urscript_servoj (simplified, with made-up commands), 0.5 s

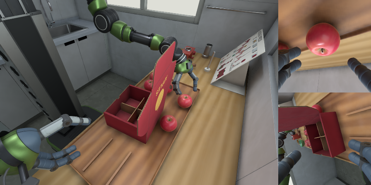R joints 31 18 73 95 -104 92, 574 -268 221, 24 77 -59, -17 -56 -81, 79, tips 0 -49 146, 12 47 147, -12 47 146. L joints 4 27 56 -5 -32 -121, 766 211 96, 42 -45 -79, 70 71 -3, 77, tips 0 48 146, 12 -47 147, -12 -46 147. Torso joints 706. Base. Camera 787 -344 528, -35 66 -67, 88 47 1
right: servoj([0.5474, 0.3179, 1.2823, 1.6521, -1.8124, 1.6130])
right: rq_move(96)
right: set_thumb([0.000, -0.049, 0.146])
right: set_index([0.012, 0.047, 0.147])
right: set_middle([-0.012, 0.047, 0.146])
left: servoj([0.0770, 0.4725, 0.9853, -0.0959, -0.5611, -2.1088])
left: rq_move(99)
left: set_thumb([0.000, 0.048, 0.146])
left: set_index([0.012, -0.047, 0.147])
left: set_middle([-0.012, -0.046, 0.147])
set_torso([0.706])
set_base([0.000, 0.000, 0.0000])

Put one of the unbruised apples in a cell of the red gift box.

right: servoj([0.5471, 0.3187, 1.2807, 1.6520, -1.8124, 1.6125])
right: set_index([0.012, 0.047, 0.146])
right: set_middle([-0.012, 0.048, 0.146])
left: servoj([0.0663, 0.4965, 0.8865, -0.1131, -0.4866, -2.0889])
left: rq_move(98)
left: set_middle([-0.012, -0.047, 0.147])
set_base([0.000, 0.000, -0.0001])
